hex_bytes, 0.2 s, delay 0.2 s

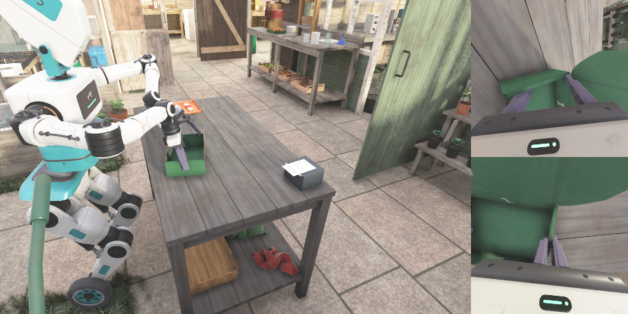R -204 636 925, 20 98 3, 16 0 -99, 10. L -212 629 1153, 61 79 7, 78 -61 17, 85. Base. Camera 689, 0 54 84, 100 -1 0

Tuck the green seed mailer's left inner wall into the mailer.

7C675F7EA8437F2807F3A80080080080080080056F800800800
